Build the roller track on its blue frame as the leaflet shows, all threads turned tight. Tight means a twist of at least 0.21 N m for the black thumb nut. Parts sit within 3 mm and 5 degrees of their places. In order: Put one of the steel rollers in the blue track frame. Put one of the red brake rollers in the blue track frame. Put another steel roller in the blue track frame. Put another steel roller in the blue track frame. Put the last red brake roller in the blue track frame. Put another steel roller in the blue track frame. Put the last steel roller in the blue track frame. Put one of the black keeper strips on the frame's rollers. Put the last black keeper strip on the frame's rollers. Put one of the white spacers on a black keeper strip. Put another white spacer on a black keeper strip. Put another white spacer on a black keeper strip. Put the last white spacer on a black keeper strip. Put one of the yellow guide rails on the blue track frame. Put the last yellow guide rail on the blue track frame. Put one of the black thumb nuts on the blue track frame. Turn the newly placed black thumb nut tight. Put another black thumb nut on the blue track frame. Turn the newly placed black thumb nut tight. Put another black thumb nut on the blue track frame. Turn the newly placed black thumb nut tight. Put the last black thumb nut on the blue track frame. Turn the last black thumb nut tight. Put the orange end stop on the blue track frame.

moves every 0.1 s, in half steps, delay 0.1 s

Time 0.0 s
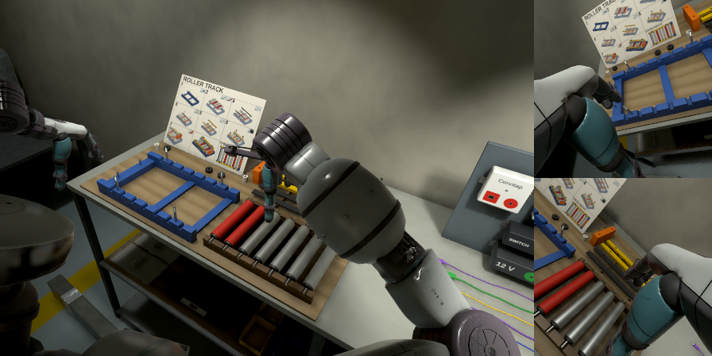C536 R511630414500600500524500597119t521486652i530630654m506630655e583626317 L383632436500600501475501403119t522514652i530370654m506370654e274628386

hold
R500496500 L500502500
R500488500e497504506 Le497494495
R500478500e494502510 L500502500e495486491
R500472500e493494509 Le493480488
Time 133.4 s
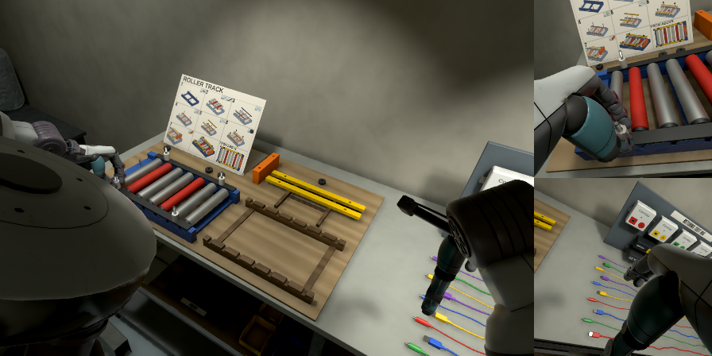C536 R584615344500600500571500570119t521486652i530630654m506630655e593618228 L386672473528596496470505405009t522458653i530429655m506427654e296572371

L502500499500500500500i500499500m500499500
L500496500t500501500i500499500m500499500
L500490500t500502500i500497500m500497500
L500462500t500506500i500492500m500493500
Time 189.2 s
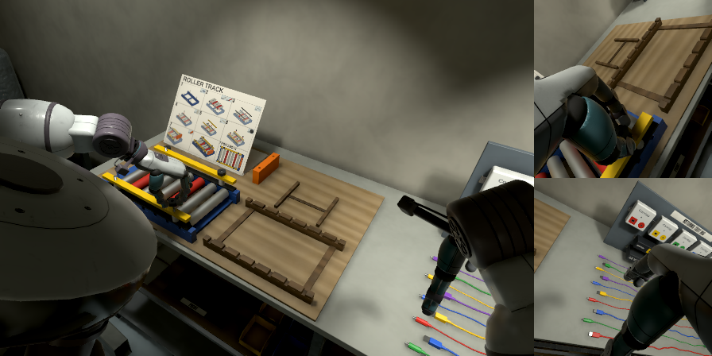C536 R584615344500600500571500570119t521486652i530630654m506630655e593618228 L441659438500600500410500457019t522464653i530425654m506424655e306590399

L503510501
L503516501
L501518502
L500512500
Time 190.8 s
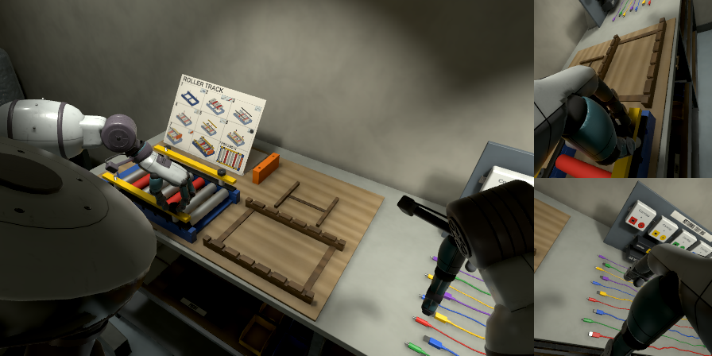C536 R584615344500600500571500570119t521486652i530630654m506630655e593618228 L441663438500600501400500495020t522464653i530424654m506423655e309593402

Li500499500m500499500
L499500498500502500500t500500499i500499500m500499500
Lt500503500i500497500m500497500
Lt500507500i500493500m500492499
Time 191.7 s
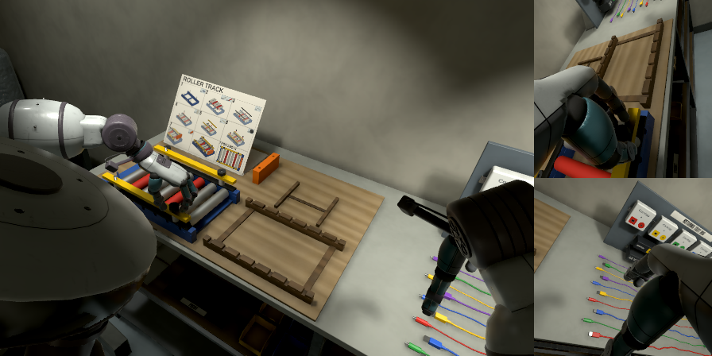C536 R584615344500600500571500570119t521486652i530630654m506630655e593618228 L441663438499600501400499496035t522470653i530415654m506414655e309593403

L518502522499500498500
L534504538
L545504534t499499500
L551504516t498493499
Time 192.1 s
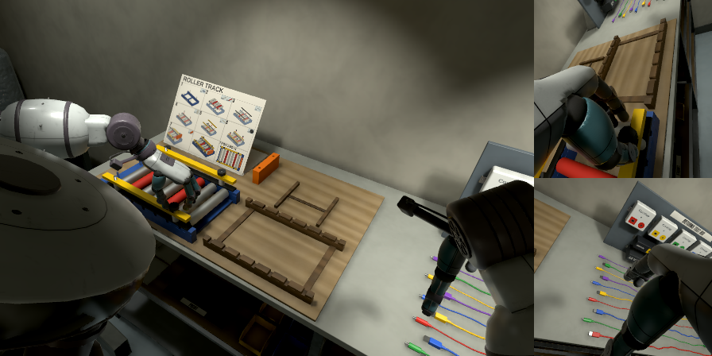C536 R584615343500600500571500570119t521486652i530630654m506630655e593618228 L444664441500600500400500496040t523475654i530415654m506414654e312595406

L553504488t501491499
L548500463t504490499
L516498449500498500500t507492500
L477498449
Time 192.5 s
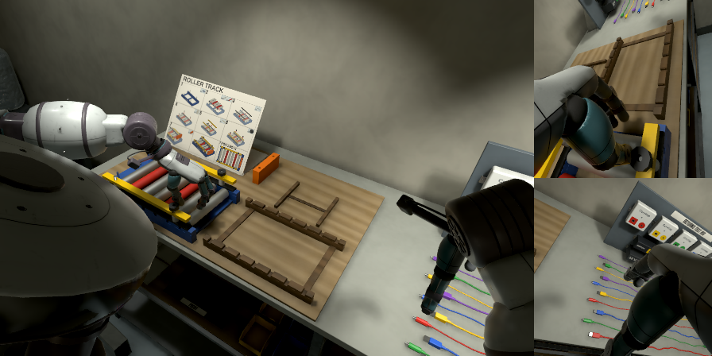C536 R584616344500600500571500570119t521486652i530630654m506630655e593618228 L454664442500600500400500497033t516468652i530415654m506414654e318601414

L454498469t502501500e463470457
L451500492t500504501
L460502519t498506501
L470502536t497507501
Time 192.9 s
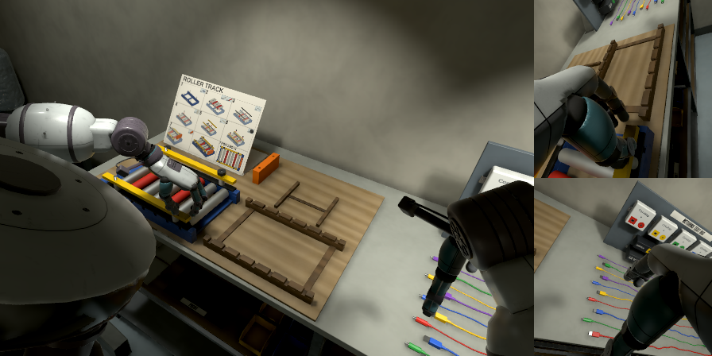C536 R584615343500600500571500570119t521486652i530630654m506630655e593618228 L448664434500600500400500496029t525464652i530415654m506414654e312597407

L491502544t495507501
L510502550t491504500
L533502536t491498499
L547500517t493493498
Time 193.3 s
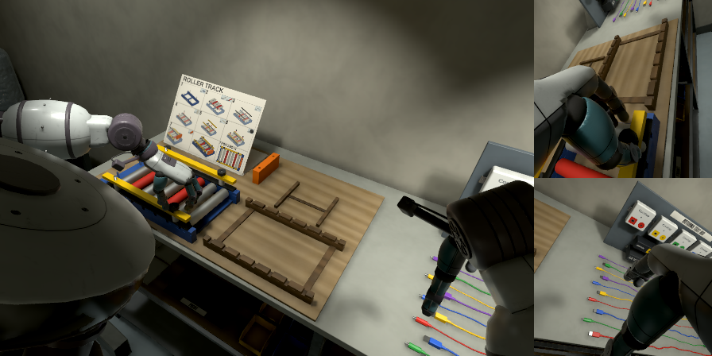C536 R584615343500600500571500570119t521486652i530630654m506630655e593618228 L444664441500600500400500495042t524478654i530415654m506414654e312596407

L553498488t497491499
L547498466t502491499
L516500451t505492500
L478500450t507496500
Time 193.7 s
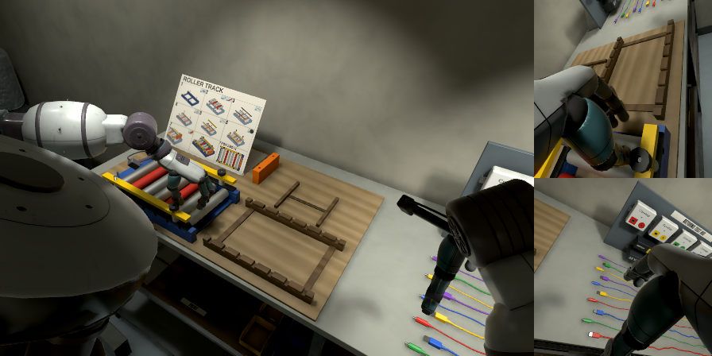C536 R584616344500600500571500570119t521486652i530630654m506630655e593618228 L454664441500600500400500496035t513470652i530415654m506414654e318601414

L454498469t505499500
L450500490t505505501
L457502518t502508502
L470502536t499509502e489496485
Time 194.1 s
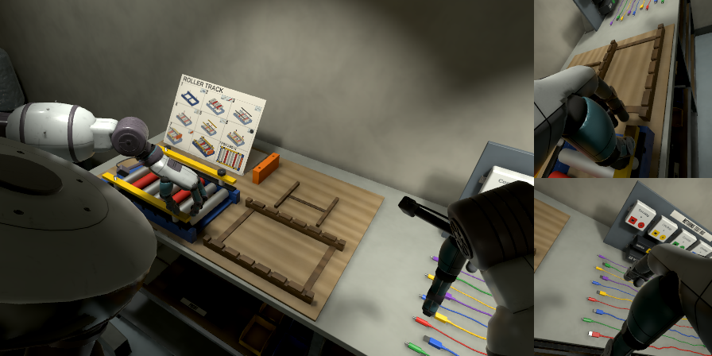C536 R584615343500600500571500570119t521486652i530630654m506630655e593618228 L448664434500600500400500496027t524462652i530415654m506414654e313596407

L491502547t496508501
L512502548t492505500
L532502535t491499499
L547500517t493494499
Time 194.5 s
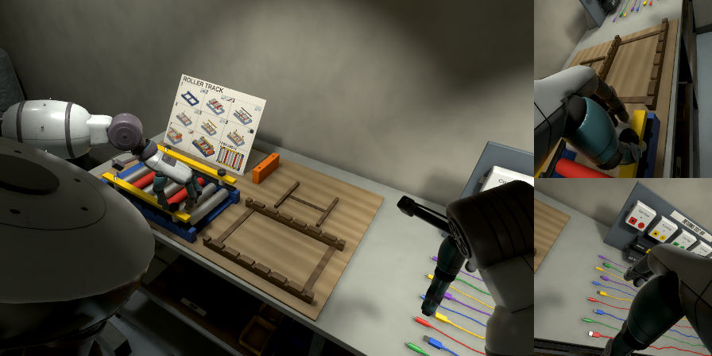C536 R584615343500600500571500570119t521486652i530630654m506630655e593618228 L444664442500600500400500495042t525478654i530415654m506414654e312596407

L554498489t497491499
L547498466t502489499
L515500450t505490499
L478500450t508495500
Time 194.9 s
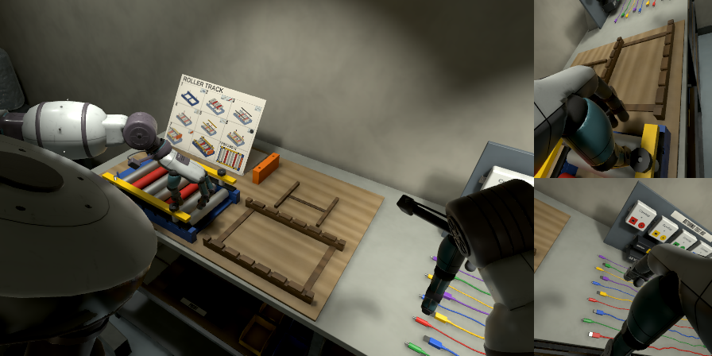C536 R584616344500600500571500570119t521486652i530630654m506630655e593618228 L454664441500600500400500496036t514471653i530415654m506414654e318601414

L456498468t505498500
L451500492t504503501
L457502518t502506502
L470502536t499508502
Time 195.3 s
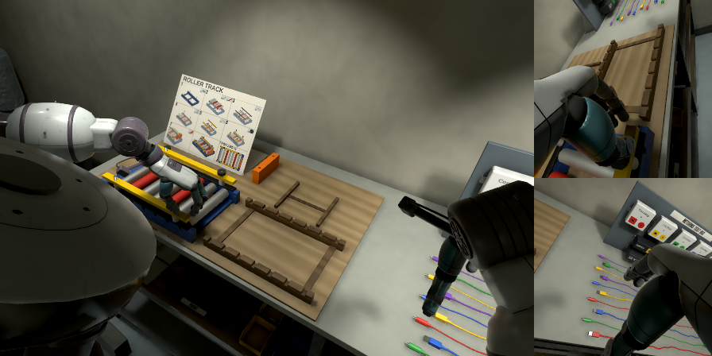C536 R584615343500600500571500570119t521486652i530630654m506630655e593618228 L448664434500600500400500496026t524462652i530415654m506414654e313596407

L491502547t496508502
L510502550t491506501
L533502536t490500499
L548502518t491493498
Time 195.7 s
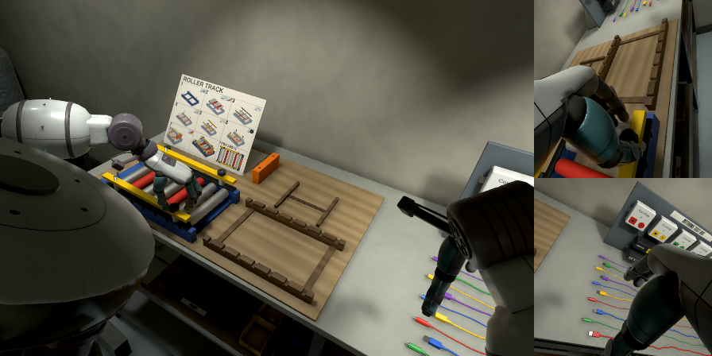C536 R584615343500600500571500570119t521486652i530630654m506630655e593618228 L444664441500600500400500495042t527477655i530415654m506414654e312595407

L554500489t496490498
L549498465t501489499
L515498450t505491499
L478500450t507495500e471484471
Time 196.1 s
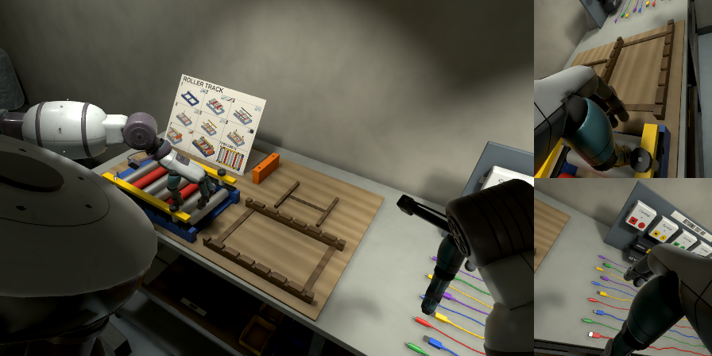C536 R584616344500600500571500570119t521486652i530630654m506630655e593618228 L454664441500600500400500496035t514470653i530415654m506414654e318601414

L455498471t504500500e464474458
L451500492t503505501
L449502516t501508502
L453502530t498509502
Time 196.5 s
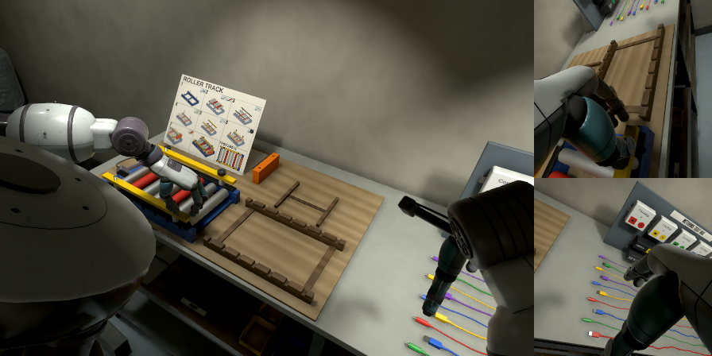C536 R584615343500600500571500570119t521486652i530630654m506630655e593617228 L448664434500600500400500496027t524462652i530415654m506414654e312597407

L470500527t496509501
hold
Lt499500500
L500500500t500497500
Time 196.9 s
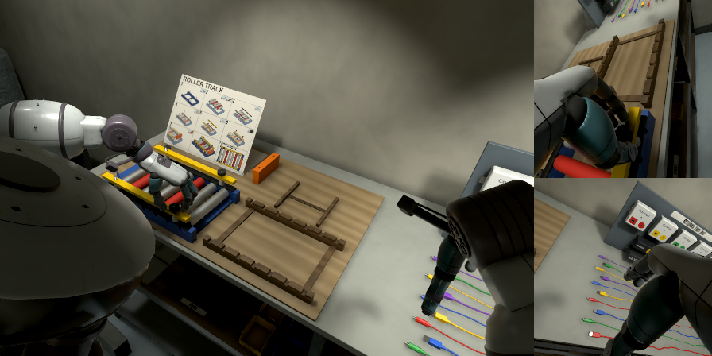C536 R584615344500600500571500570119t521486652i530630654m506630655e593618228 L441664438500600500400500495037t522472653i530415654m506414654e309594403

L502500503
L515500521
L532502539
L546502535
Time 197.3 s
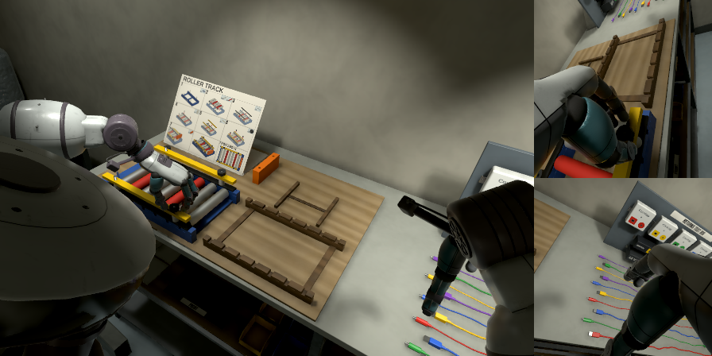C536 R584615343500600500571500570119t521486652i530630654m506630655e593618228 L442664440500600500400500495035t522470654i530415654m506414654e310594404

L554502517
L559500486t500493499
L551498461t503493499
L515496443t504494499
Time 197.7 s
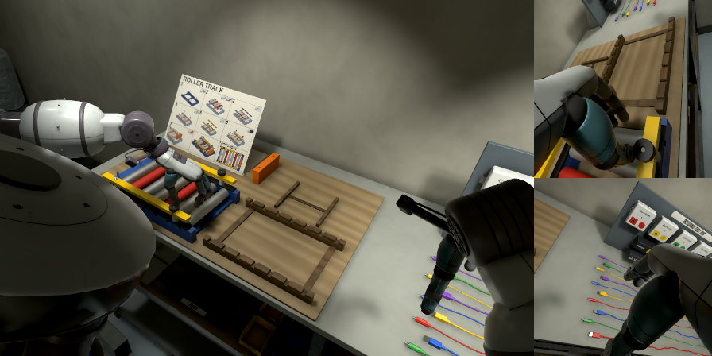C536 R584616344500600500571500570119t521486652i530630654m506630655e593618228 L452664444500600499400500496037t518472654i530415654m506414654e317601413

L476498442t502498500
L449498465t500501500
L444500491t500502500
L454500520
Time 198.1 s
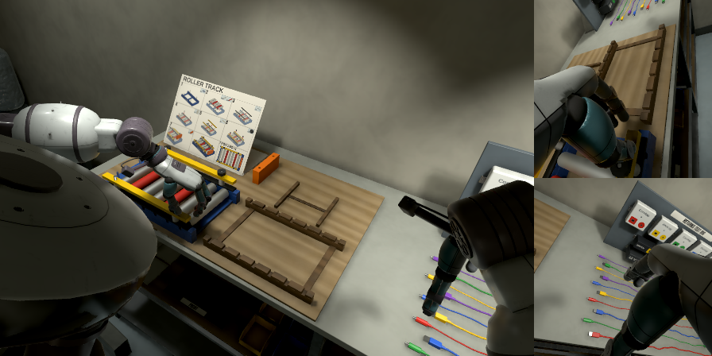C536 R584615343500600500571500570119t521486652i530630654m506630655e593618228 L450664434500600500400500495032t522467653i530415654m506414654e314597409

L469502542t499503500e488494484
L493502551e504512507
L516502551t496501500e518526527
L538500538t495498500
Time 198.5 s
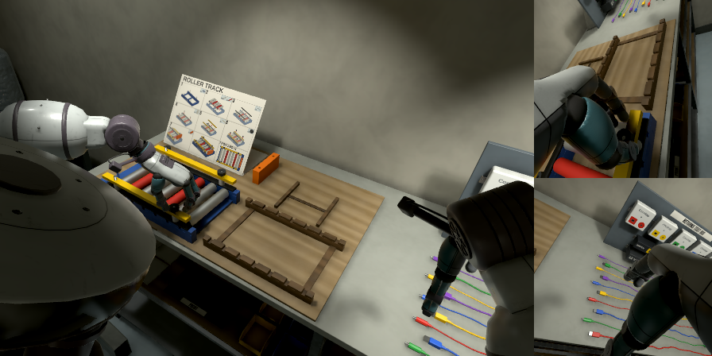C536 R584616343500600500571500570119t521486652i530630654m506630655e593618228 L443664440500600500400500495037t524472653i530415654m506414654e311595405

L552500518t496494500
L559500486t499492500
L552498462t502492499
L516498444t504495500
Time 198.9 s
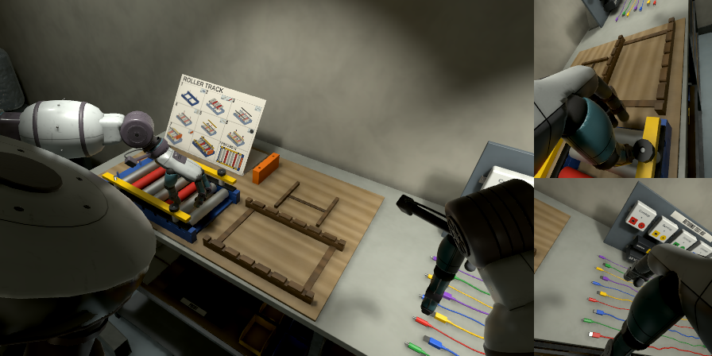C536 R584616344500600500571500570119t521486652i530630654m506630655e593618228 L452664444500600500400500496036t517471653i530415654m506414654e317601413

L477498444t502500500
L449498465t502502500
L445500493
L455502522t500503500
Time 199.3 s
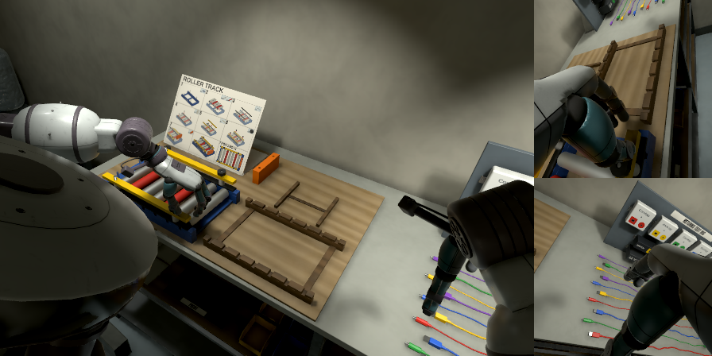C536 R584615343500600500571500570119t521486652i530630654m506630655e593618228 L450664434500600500400500495032t521467653i530415654m506414654e314597409

L470502540
L493500551t497502500
L516500551
L538500541t495497500
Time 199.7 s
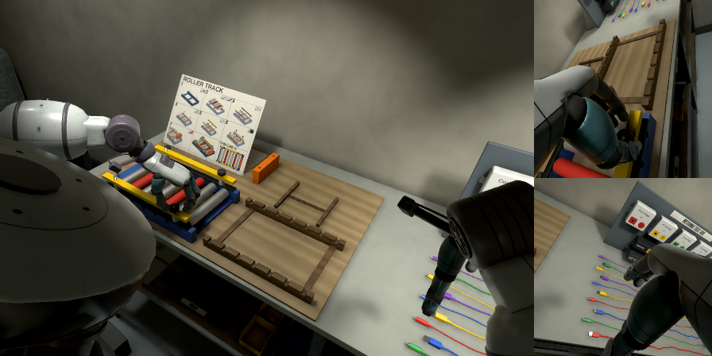C536 R584615343500600500571500570119t521486652i530630654m506630655e593618228 L443664439500600500400500495037t525473654i530415654m506414654e311594405

L553500520t496493499
L559500486t499492499
L551498461t502493499
L516498444
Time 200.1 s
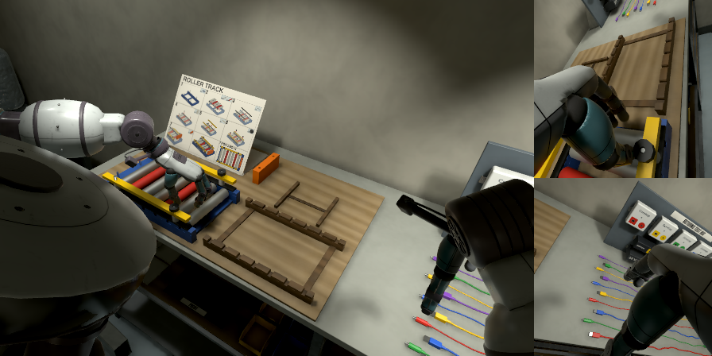C536 R584616344500600500571500570119t521486652i530630654m506630655e593618228 L452664444500600499400500496036t517471653i530415654m506414654e317600413

L477498444t503499500e473478470
L450498467t502501500e458468453
L445500493t501502500
L455502522
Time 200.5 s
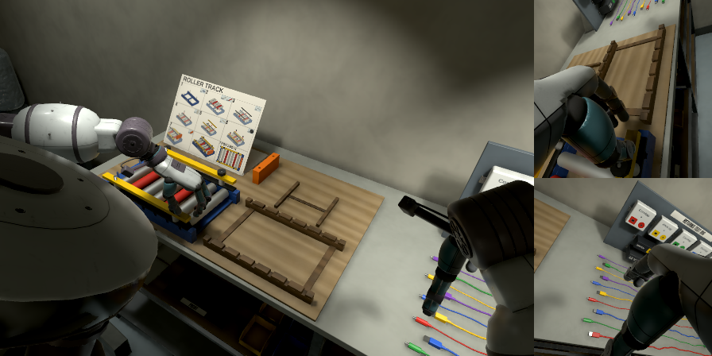C536 R584615343500600500571500570119t521486652i530630654m506630655e593618228 L450664434500600500400500495032t521467653i530415654m506414654e314598409

L470502540t498504501
L494502550
L515500554
L537500539t496498499
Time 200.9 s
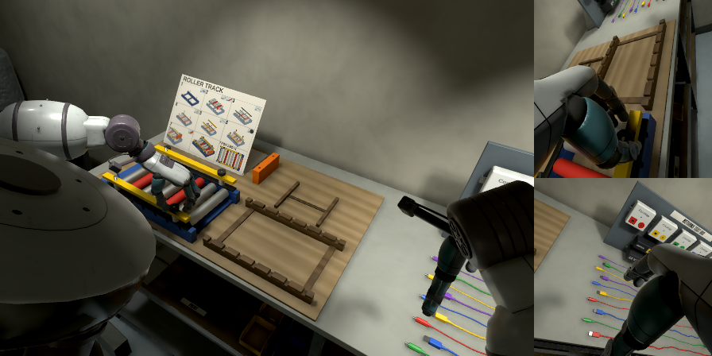C536 R584615343500600500571500570119t521486652i530630654m506630655e593618228 L443664439500600500400500495038t524473654i530415654m506414654e311595405

L552500518t496493499
L559500486t499492499
L552500462t502493499
L516500444t503495500
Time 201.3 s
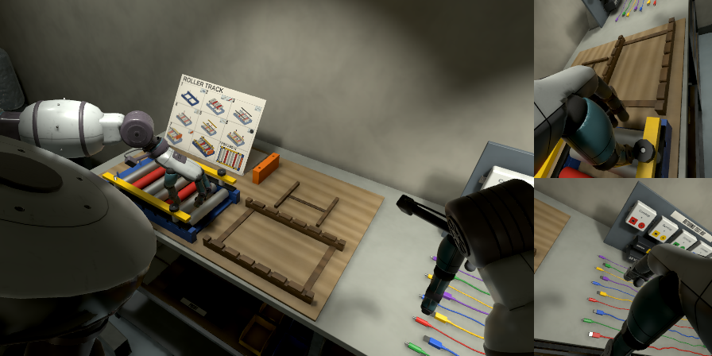C536 R584616344500600500571500570119t521486652i530630654m506630655e593618228 L452664444500600500400500496036t517471653i530415654m506414654e317601413

L477500444t503499500
L449498465t502502500
L445498493e464468454
L451500519e472478463
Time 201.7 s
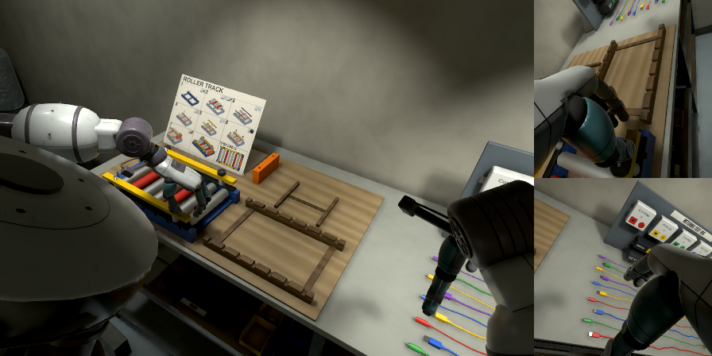C536 R584615343500600500571500570119t521486652i530630654m506630655e593618228 L450664434500600500400500495032t521467653i530415654m506414654e314597409

L460502535500496500500t499501501i500501500m500502500e479488473
L475502529500474500500t499499500m500501500e483482475
L489500513500452500500t499492498i500505499m500502499e484480477
L497500499500438500500t501485497i500509498m500505499
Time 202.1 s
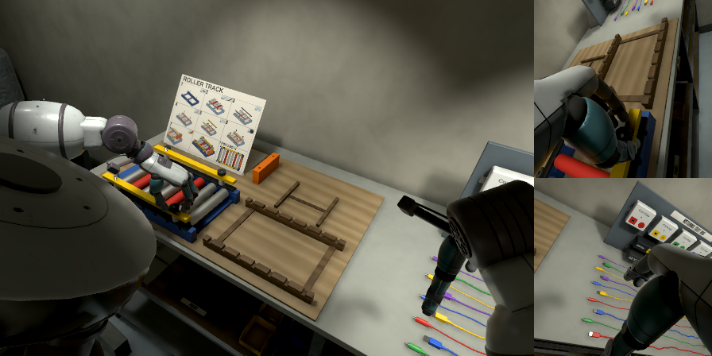C536 R584616344500600500571500570119t521486652i530630654m506630655e593618228 L441664439500600500401500489033t522469653i530416654m506416654e309593402

L502498496500434500500t500501500i500499500m500500501
L503498498500436500500t501498500i500501500m500501500e498508501
L504498502502456499500t503490498i500506499m500502499
L504500502502480499500t502478493i500514496m500508497
